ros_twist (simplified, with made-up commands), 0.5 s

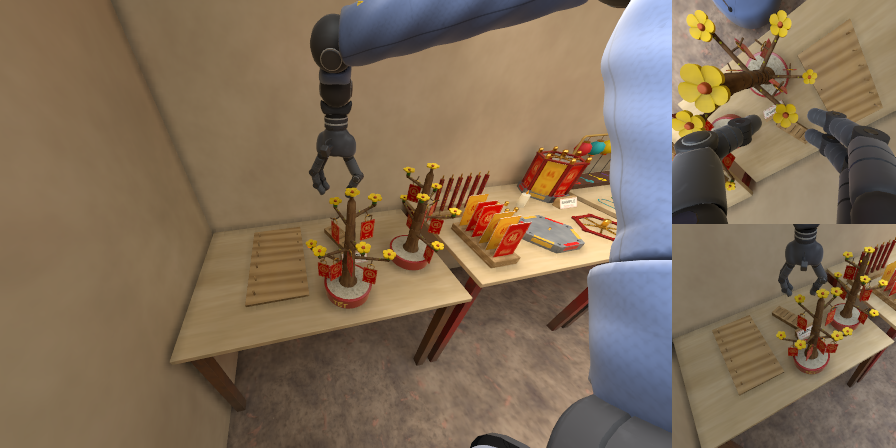R 738 -150 398, 1 0 -100, 60 80 0, 59, tips 0 -41 177, 15 40 178, -15 40 178. Base. Head -12 37. Camera 141 -23 726, 78 -17 -60, -21 -98 0

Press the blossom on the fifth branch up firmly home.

twist: {linear: {x: 0.001, y: 0.000, z: -0.052}, angular: {x: 0.00, y: 0.00, z: 0.00}}
gripper: {position: 0.033}
thumb: {thumb_x: 0.000, thumb_y: 0.027, thumb_z: 0.000}
index: {index_x: 0.000, index_y: -0.027, index_z: 0.000}
middle: {middle_x: 0.000, middle_y: -0.028, middle_z: 0.000}
cmd_vel: {linear: {x: 0.000, y: 0.000}, angular: {z: 0.000}}
head: {pan: 0.00, tilt: 0.00}
